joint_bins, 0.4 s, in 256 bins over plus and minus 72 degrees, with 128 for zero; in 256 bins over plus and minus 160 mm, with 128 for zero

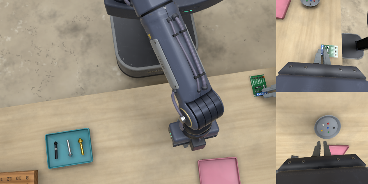R joints -32 49 -20 69 -10 51 18, 630 -49 54, 33 2 -95, -8 100 0, 10. L joints 5 36 -12 82 23 68 65, 524 220 22, 0 -56 -83, -100 1 0, 7. Torso joints 421. Camera 592 -191 777, -17 3 -99, 15 99 1

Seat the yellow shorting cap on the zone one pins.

129 119 132 147 125 110 115 23 128 128 128 128 128 128 128 0 128
